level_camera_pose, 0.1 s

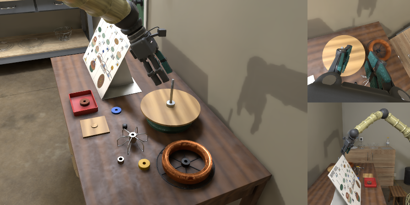R 48 459 774, 55 83 -13, -24 1 -97, 49. Camera 697, 2 60 80, 100 -4 0
R512615444555583487476501403049

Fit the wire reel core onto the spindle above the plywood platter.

R506618437541591491476501403049
